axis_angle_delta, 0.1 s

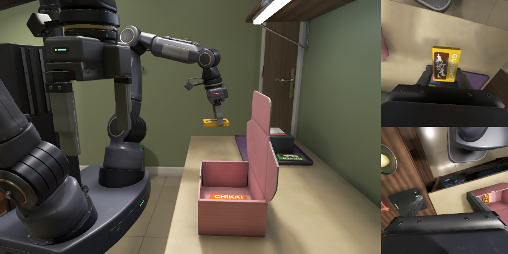R 320 -310 252, 0 0 -100, 0 100 0, 110. L 384 300 144, 17 6 -98, -32 95 0, 57. Base. Camera 532 -602 341, -27 93 -24, 96 27 -1

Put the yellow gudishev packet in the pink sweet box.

right position: 0.0 0.0 0.0; rotation: 0.43 -0.90 0.03 0.1
left position: 0.6 -6.3 0.1; rotation: -0.22 0.45 -0.87 1.1; gripper: 5.5
base: 0.0 0.0 0.0
